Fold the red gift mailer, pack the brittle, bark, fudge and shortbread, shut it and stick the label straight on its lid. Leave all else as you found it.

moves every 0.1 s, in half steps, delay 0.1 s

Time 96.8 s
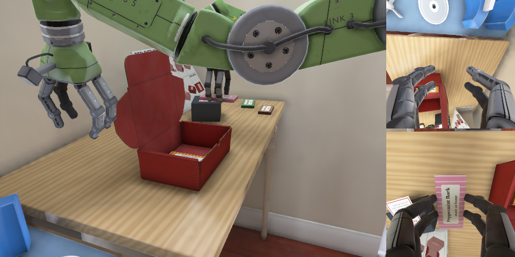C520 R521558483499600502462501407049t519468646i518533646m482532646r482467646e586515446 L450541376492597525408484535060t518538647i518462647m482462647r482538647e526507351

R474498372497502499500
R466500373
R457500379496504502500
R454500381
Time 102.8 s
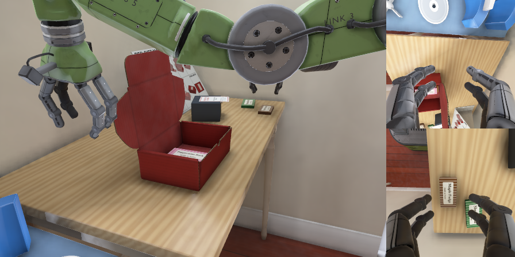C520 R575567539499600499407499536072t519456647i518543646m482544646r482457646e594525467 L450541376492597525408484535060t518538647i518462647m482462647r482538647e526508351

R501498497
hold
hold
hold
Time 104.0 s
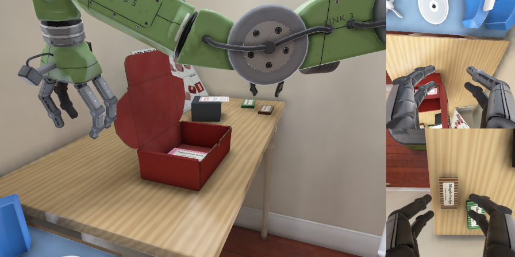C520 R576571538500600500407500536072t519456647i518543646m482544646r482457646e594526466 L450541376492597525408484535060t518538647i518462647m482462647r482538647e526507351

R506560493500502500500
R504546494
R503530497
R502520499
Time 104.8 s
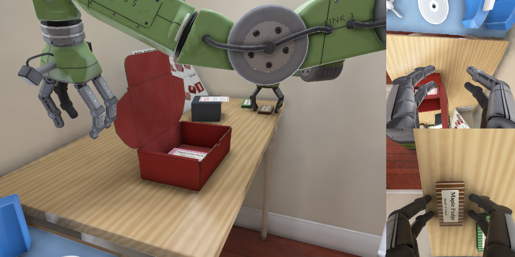C520 R577586538500600500407500537072t519456647i518543646m482544646r482456646e595532463 L450541376492597525408484535060t518538647i518462647m482462647r482538647e526507351

hold
Rt500506500i500494500m500494500r500506500
R502502499t500511500i500489500m500489500r500512500
Rt500512500i500488500m500488500
Rt500511500i500488500m500488500r500512500
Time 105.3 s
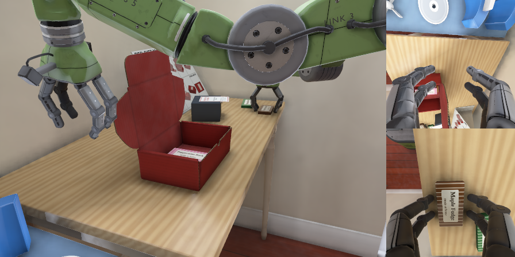C520 R577586538500600500407500537059t519463647i518538646m482538646r482462646e595532463 L450541376492597525408484535060t518538647i518462647m482462647r482538647e526508351

Rt500503500i500495500m500495500r500505500
Rt500509498i500487498m500487498r500513498
Rt500516496i500477494m500478494r500521495
Rt500519494i500473492m500473492r500526493
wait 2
R501492497
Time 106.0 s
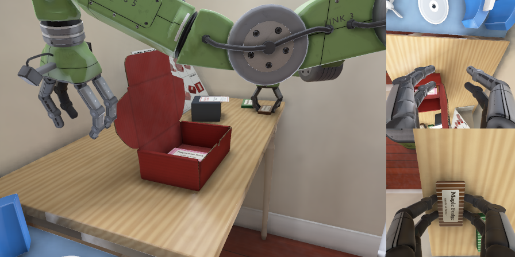C520 R577586538500600500407500537046t519470646i518532646m482531646r482469646e595532463 L450541376492597525408484535060t518538647i518462647m482462647r482538647e526508351

R501476497
R502450499
R502424499
R502408499
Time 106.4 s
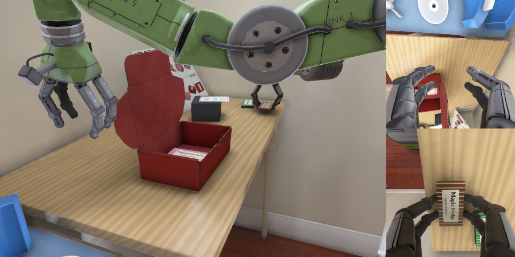C520 R577581538500600500407500537046t519470646i518532646m482531646r482469646e595531464 L450541376492597524408484535060t518538647i518462647m482462647r482538647e526508351

R502402499
R501424497
R499462498
hold
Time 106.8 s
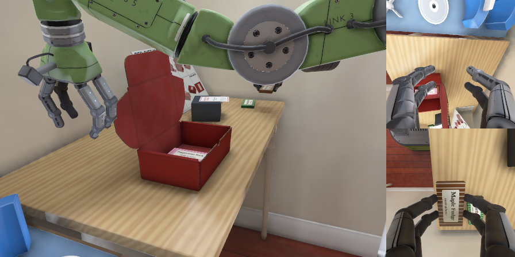C520 R577564538499600501407499537046t519470646i518532646m482531646r482469646e594524466 L450541376492597525408484535060t518538647i518462647m482462647r482538647e526507351

hold
hold
R459492476500466500500
R419488452500430500500
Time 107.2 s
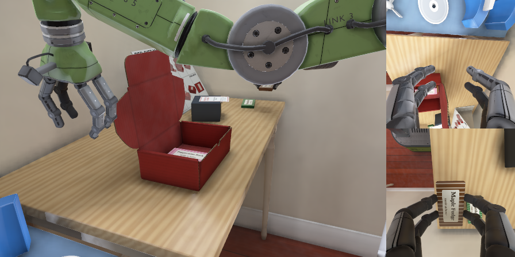C520 R576562538500600500407500537046t519470646i518532646m482531646r482469646e594523467 L450541376492597525408484535060t518538647i518462647m482462647r482538647e526507351

R400486438500416500500
R399486436500420500500
R406486427501426502500
R414490415499434503500
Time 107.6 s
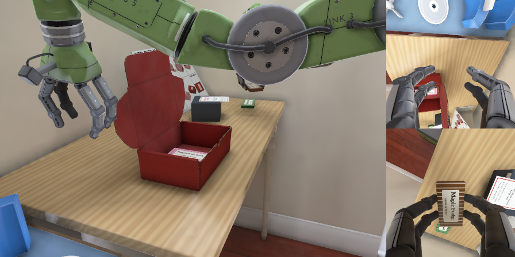C520 R560559528500600500401500490046t519470646i518532646m482531646r482469646e589521461 L450541376492597524408484535060t518538647i518462647m482462647r482538647e526508351

R427494405498448501500
R437496397498460501500
R445498391499470503500
R449498389499474503500
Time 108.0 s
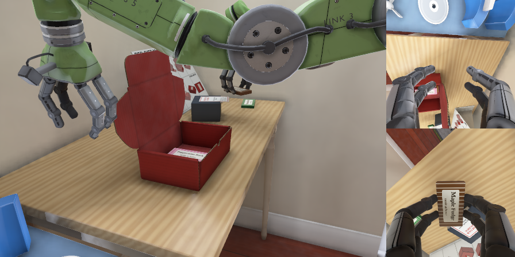C520 R540558507501600500417501445046t519470646i518532646m482531646r482469646e588520452 L450541376492597524408484535060t518538647i518462647m482462647r482538647e526507351

R450500387498474501500
R451500388498474501500
R449500389498474501500
R449500389498474501500
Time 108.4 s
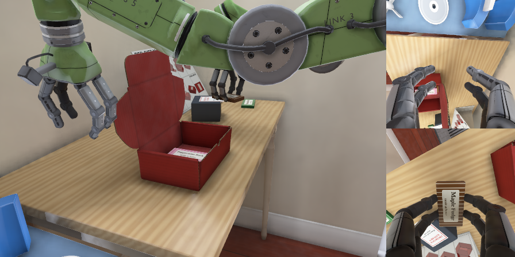C520 R529558483500600501430501429046t519470646i518532646m482531646r482469646e590522444 L450541376492597525408484535060t518538647i518462647m482462647r482538647e526507351

R449500389498474501500
R451500388498474501500
R450500387496476502500
R449500389496476502500
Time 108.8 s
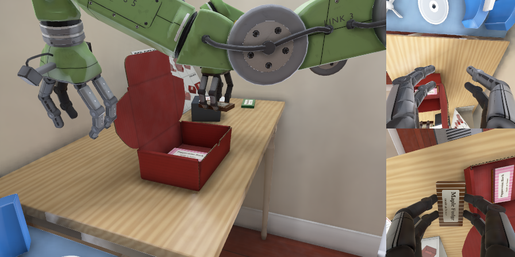C520 R517558459501600501445501416046t519470646i518532646m482531646r482469646e587522441 L450541376492597525408484535060t518538647i518462647m482462647r482538647e526507351

R448500398498480501500
R449502406498486501500
R452504416
R454510428497498503500
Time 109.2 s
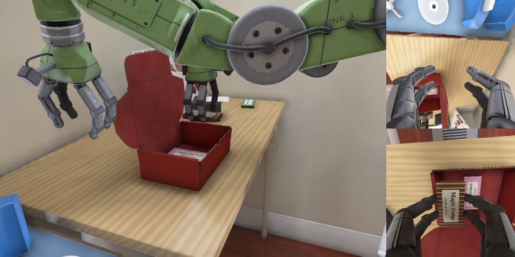C520 R506559437501600501459501409046t519470646i518532646m482531646r482469646e578522437 L450541376492597525408484535060t518538647i518462647m482462647r482538647e526508351

R465528448
R477550466
R489564485
R498568496
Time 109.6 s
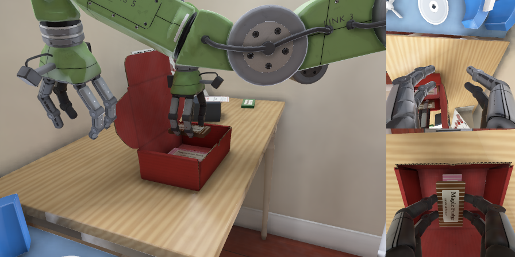C520 R498565424500600500460501408046t519470646i518532646m482531646r482469646e570526434 L450541376492597525408484535060t518538647i518462647m482462647r482538647e527508351

R503558501
R503542501
R502522504
hold
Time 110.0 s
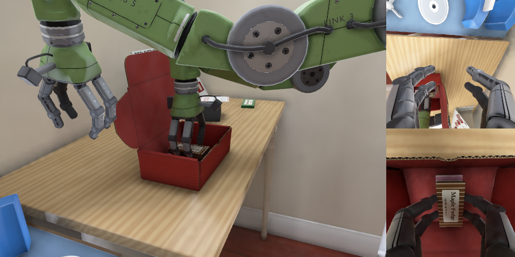C520 R497578424500600500460500408046t519470646i518532646m482531646r482469646e572531434 L450541376492597525408484535060t518538647i518462647m482462647r482538647e527508351

hold
R503498501500500500500
hold
R502498499t500513497i500480495m500481495r500519495
Rt500504499i500493499m500493499r500507499
R503496501t500499500i500501500m500501500r500499500
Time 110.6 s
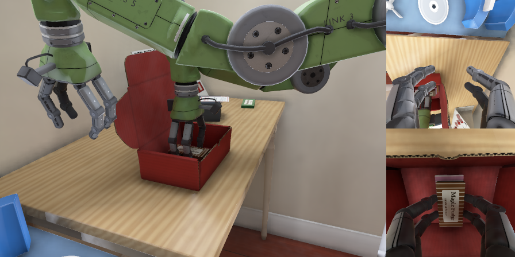C520 R497579424500600500460500409046t519469646i518532646m482531646r482469646e572532434 L450541376492597525408484535060t518538647i518462647m482462647r482538647e526508351

Rt500499500i500501500m500501500r500499500
R503488501t500499500i500502500m500502500r500498500
R503452501t500498500i500502500m500502500r500498500
R503416503t500494500i500505500m500505500r500495500
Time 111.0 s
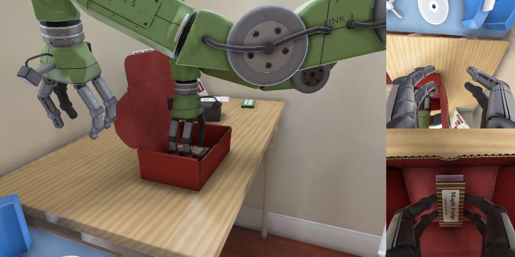C520 R497577424500600500460500409051t519467646i518534646m482534646r482466646e572531434 L450541376492597525408484535060t518538647i518462647m482462647r482538647e526508351

R510410519500506500500t500488500i500511500m500511500r500489500
R520422542500512500500t500488500i500511500m500511500r500489500
R536454576499522498500
R551484604501530497500
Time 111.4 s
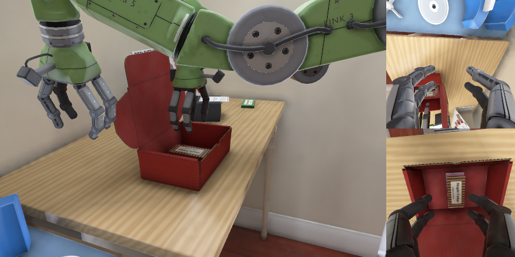C520 R499561428499600500456499410069t519457647i518542647m482542647r482458646e572525435 L450541376493597525408484535060t518538647i518462647m482462647r482538647e526507351

R557498619501534497500i500501500
R556502622501534497500
R555502620501534497500
R554502618502534499500
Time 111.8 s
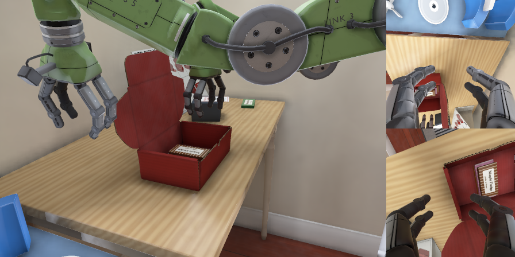C520 R510558452499600499436499423076t519454646i518546646m482545646r482455646e581524441 L450541376492597525408484535060t518538647i518462647m482462647r482538647e526507351

R557502619502534499500
R557502619502534499500
R558502621502534499500
R558502621502534499500
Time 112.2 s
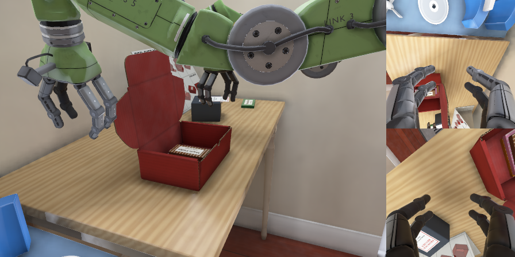C520 R523559480499600499417499444076t519454646i518546646m482545646r482455646e586524445 L450541376492597525408484535060t518538647i518462647m482462647r482538647e526507351

R557502619501534497500
R557500619501536497500
R557500619502536499500
R557500619504534498500
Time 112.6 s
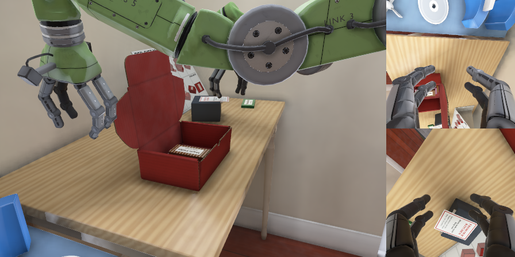C520 R534559506499600499406499467076t519454646i518546646m482545646r482455646e585524453 L450541376492597525408484535060t518538647i518462647m482462647r482538647e526508351

R557500619504534498500
R556500617502534499500
R557500619502534499500
R557500619502534499500
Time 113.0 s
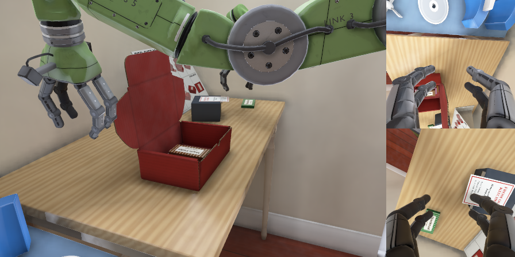C520 R544560528500600499401500488076t519454646i518546646m482545646r482455646e583523467 L450541376492597525408484535060t518538647i518462647m482462647r482538647e526508351

R556500617503534501500
R555504614503534501500
R549524601504530498500
R541542581504524498500
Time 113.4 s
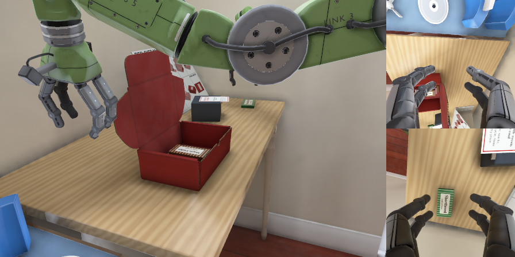C520 R557561556500600499401500516076t519454646i518546646m482545646r482455646e583519485 L450541376492597525408484535060t518538647i518462647m482462647r482538647e526508351

R523532544503514501500
R509510516
Re503474492
Re501476491
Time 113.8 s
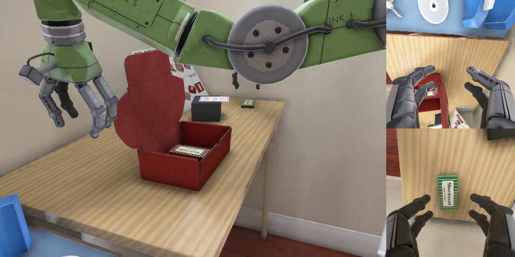C520 R561567565500600499403500524076t519454646i518546646m482545646r482455646e584516493 L450541376492597524408484535060t518538647i518462647m482462647r482538647e527508351

hold
Re501472493
hold
hold
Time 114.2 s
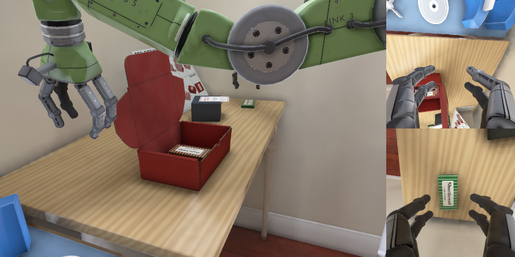C520 R561567565500600499403500524076t519454646i518546646m482545646r482455646e584516492 L450541376492597525408484535060t518538647i518462647m482462647r482538647e526508351

R505526496
R509552496502502499500
R509564496
R507558497
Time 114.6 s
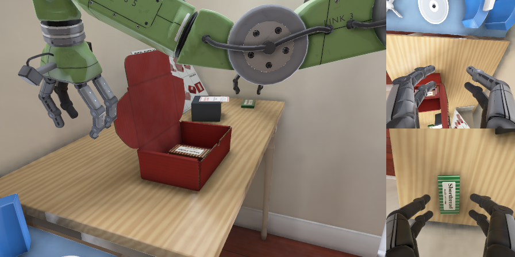C520 R562575565500600500403500525076t519454646i518546646m482545646r482455646e585518491 L450541376492597525408484535060t518538647i518462647m482462647r482538647e526508351

R505544496
R503528497
R503522497
R501518497
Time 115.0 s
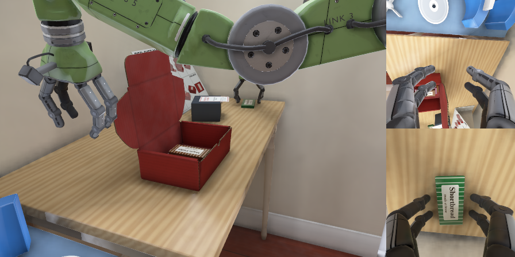C520 R563584565500600500403500525076t519454646i518546646m482545646r482455646e585519491 L450541376492597524408484535060t518538647i518462647m482462647r482538647e526508351

R501510497
R501502497
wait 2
Rt499506500i500494500m500494500r500506500
Rt499512500i500489500m500488500r500512500
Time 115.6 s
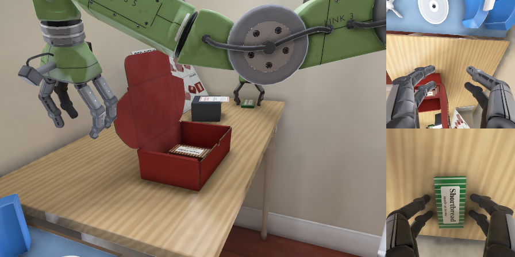C520 R563586565500600500403500525076t519454646i518546646m482546646r482455646e585520490 L450541376492597525408484535060t518538647i518462647m482462647r482538647e526508351

Rt500512500i500488500m500488500r500513500
Rt500511500i500488500m500489500r500512500
R501502497t500503500i500495500m500495500r500505500
Rt500508499i500487498m500486498r500513498
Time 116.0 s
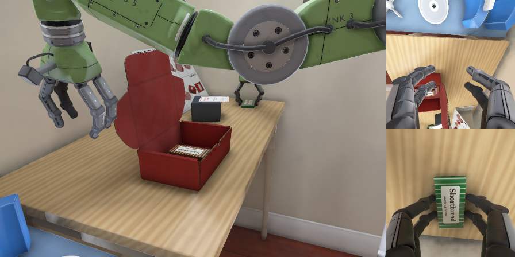C520 R563586565500600500403500525056t518465647i518537646m482536646r482464646e585520490 L450541376492597525408484535060t518538647i518462647m482462647r482538647e526508351

Rt500515496i500477495m500476494r500522495
Rt500519495i500473493m500472492r500527493
hold
R501500497
R501492497
R501476497
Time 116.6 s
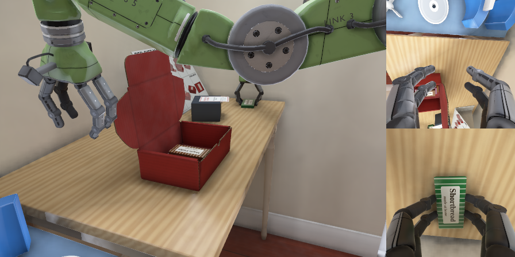C520 R563586565500600500403500525050t518467646i518534646m482533646r482467646e585520491 L450541376492597525408484535060t518538647i518462647m482462647r482538647e526508351

R502450499
R501422497
R501406497
R501400497
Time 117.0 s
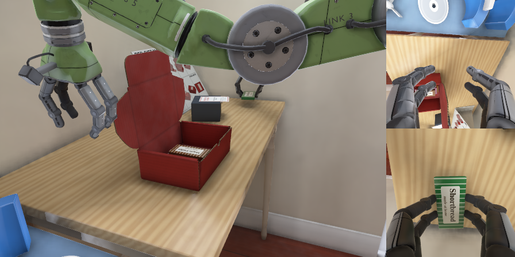C520 R563574565500600501403500525050t518467646i518534646m482533646r482467646e585519490 L450541376492597524408484535060t518538647i518462647m482462647r482538647e526508351

R499422498
R500460500
hold
hold
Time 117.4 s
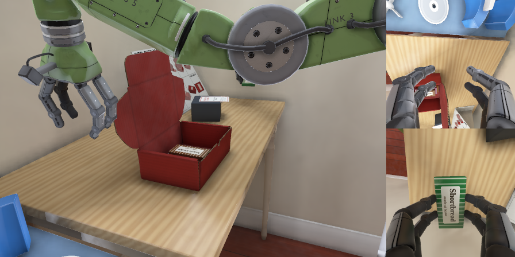C520 R563561565500600500403500525050t518467646i518533646m482533646r482467646e585516492 L450541376492597525408484535060t518538647i518462647m482462647r482538647e526508351

hold
R480496448500484500500
R457494399500470500500
R450494378500464500500
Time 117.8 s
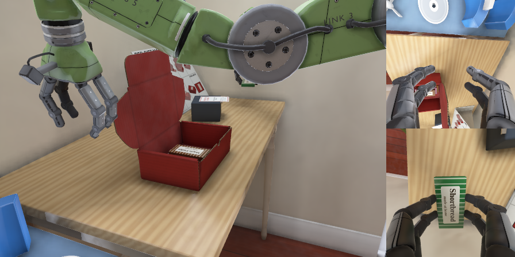C520 R561561561500600500402500521050t518467646i518533646m482533646r482467646e584517489 L450541377492597524408484535060t518538647i518462647m482462647r482538647e526507351

R449494380498462501500
R449496380498462501500
R449498380497462499500
R450498382497462499500
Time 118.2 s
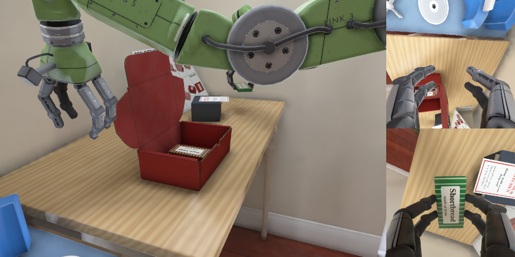C520 R550560536499600501400499493050t518467646i518533646m482533646r482467646e584524471 L450541376492597525408484535060t518538647i518462647m482462647r482538647e526507351

R450496382498462501500
R449496380498462501500
R449496380497462499500
R450496382497462499500
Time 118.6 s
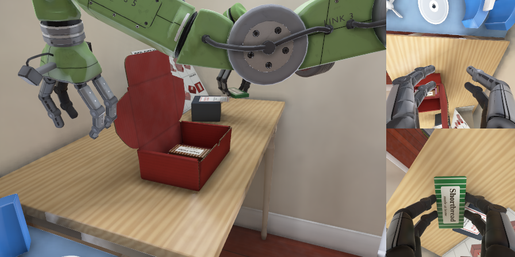C520 R538560507500600501407500463050t518467646i518533646m482533646r482467646e586526455 L450541376492597524408484535060t518538647i518462647m482462647r482538647e526507351

R450496382498462501500
R450496382498462501500
R449496380496462502500
R450496382496462502500
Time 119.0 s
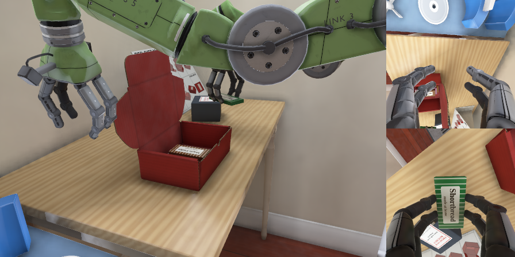C520 R528559485500600501419501441050t518467646i518533646m482533646r482467646e588525446 L450541376492597525408484535060t518538647i518462647m482462647r482538647e526507351

R452496381498462501500
R452496381498462501500
R449496380498462501500
R450496382498464501500
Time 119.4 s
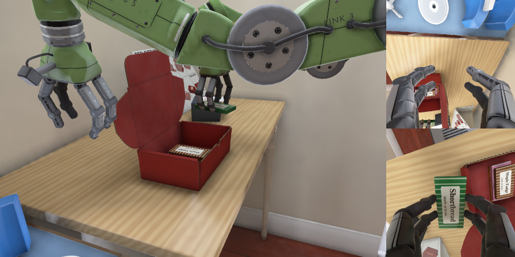C520 R516558457500600501441501419050t518467646i518533646m482533646r482467646e586524441 L450541376492597525408484535060t518538647i518462647m482462647r482538647e526507351

R451496388496468502500
R451500399496478502500
R450506413498488501500
R453516424
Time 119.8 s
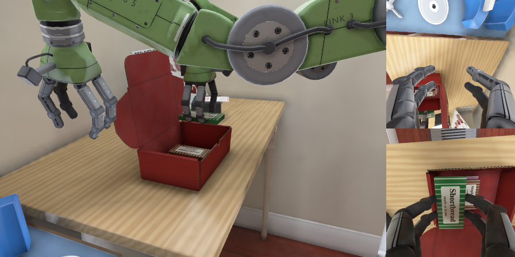C520 R505559435500600501458501409050t518467646i518533646m482533646r482467646e578524437 L450541376492597525408484535060t518538647i518462647m482462647r482538647e526508351

R461528438
R477548462
R492564486
R501560497
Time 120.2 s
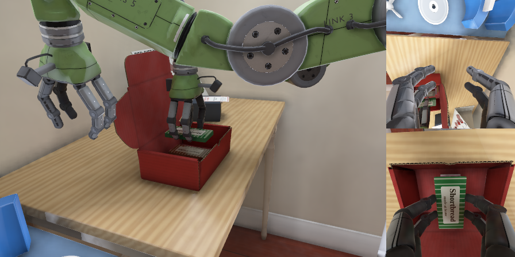C520 R497568424501600501460501409050t518467646i518533646m482533646r482467646e569528433 L450541376492597525408484535060t518538647i518462647m482462647r482538647e526508351

R503544501
R503522501
R503506501
hold
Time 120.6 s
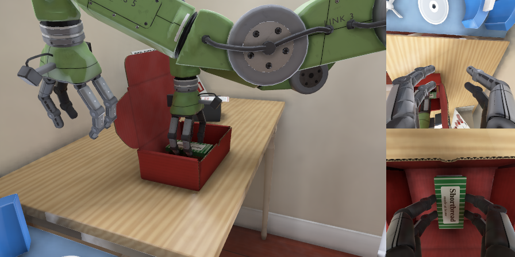C520 R497576424501600500460501409050t518467646i518533646m482533646r482467646e571532433 L450541376492597525408484535060t518538647i518462647m482462647r482538647e527508351

hold
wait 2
R503498503
hold
hold
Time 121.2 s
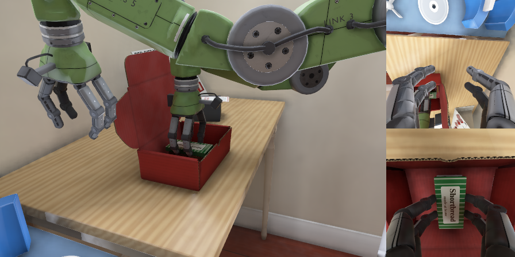C520 R497576424500600500460500409050t518467646i518533646m482533646r482467646e572532434 L450541376492597525408484535060t518538647i518462647m482462647r482538647e526508351

hold
Rt500509498i500487497m500486497r500513497
Rt500499500i500499500m500499500r500501500
R501496502i500501500m500501500r500499500
R501488502t500499500i500502500m500502500r500499500
R502456499t500499500i500502500m500502500r500499500
R505424502500498500500t500498500i500502500m500502500r500498500
R516416522502482504500t500492500i500507500m500507500r500493500
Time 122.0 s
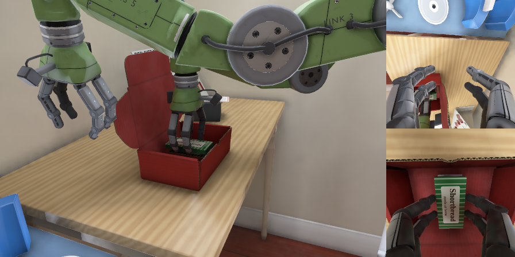C520 R497571424500600500460500409055t518465646i518536646m482536646r482465646e571531434 L450541376492597525408484535060t518538647i518462647m482462647r482538647e526508351

R529428544502464506500t500493500i500506500m500506500
R544450568504444509500
R554470586505428511500
R557480593505420513500
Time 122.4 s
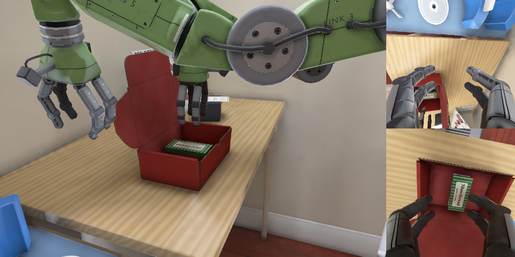C520 R502556432494600501483500401068t518458646i518542646m482541646r482459646e576525436 L450541376493597525408484535060t518538647i518462647m482462647r482538647e526507351

R558482595505420513500
R556482596506420515500
R549480596506422515500
R532476602505426513500
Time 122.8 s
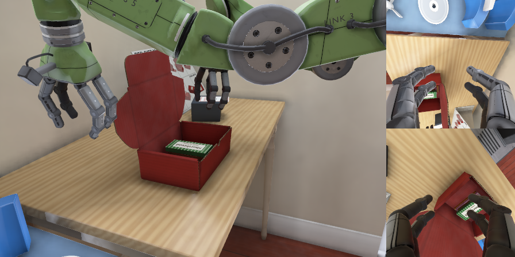C520 R514552452484599497541504409068t518458646i518542646m482542646r482458646e591525440 L450541376493597525408484535060t518538647i518462647m482462647r482538647e526507351

R508472607507432510500
R477470605507446510500
R451468599505460507500
R435466593504470505500
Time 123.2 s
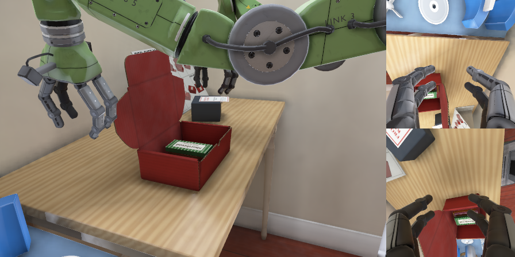C520 R515546474478597491579512440068t518458646i518542646m482542646r482458646e589519445 L450541376492597525408484535060t518538647i518462647m482462647r482538647e526507351

R434466580502476506500
R459478548502488506500
R487490516
R502496499503500501500
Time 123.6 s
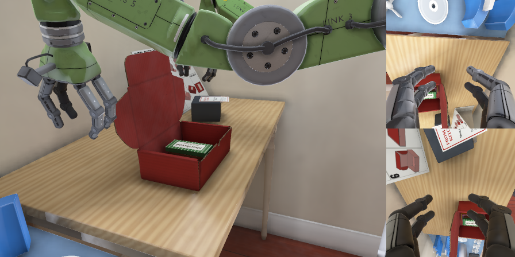C520 R503541491477596487588515455069t518458646i518542646m482542646r482458646e575511457 L450541376492597525408484535060t518538647i518462647m482462647r482538647e526508351

hold
hold
R500500500
hold
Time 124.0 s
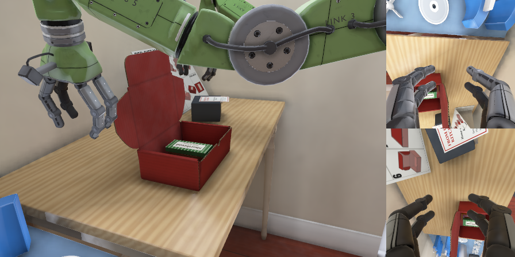C520 R503540491477597488588516455069t518458646i518542646m482542646r482458646e574511457 L450541376492597525408484535060t518538647i518462647m482462647r482538647e527508351

hold
R480506463t500506500i500494500m500494500r500506500 L521504539t500494500i500506500m500506500r500494500
R460514426t500511500i500489500m500489500r500511500 L537510578t500489500i500511500m500511500r500489500
R455512410t500512500i500488500m500488500r500512500 L543510591t500496499i500505499m500505499r500495499
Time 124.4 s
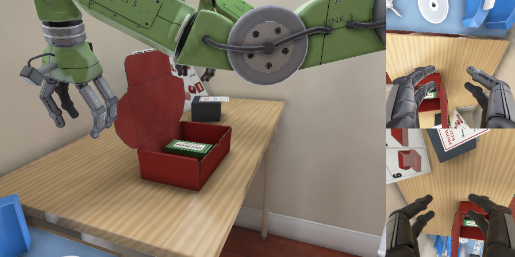C520 R502541490477597488588516455068t518458646i518542646m482542646r482458646e574512456 L450541377492597525408484535060t518538647i518462647m482462647r482538647e528508352

R462506414t500511500i500488500m500488500r500512500 L538506586t500485496i500522494m500522494r500478494
R470502428t500504499i500493499m500493499r500507499 L532504571t500496500i500503500m500503500r500497500
R479500446t500501500i500499500m500499500r500501500 L526500552t500493499i500510498m500510498r500490498
R489498470t500501500i500499500m500498500r500502500 L516498528t500483495i500523492m500523492r500478492
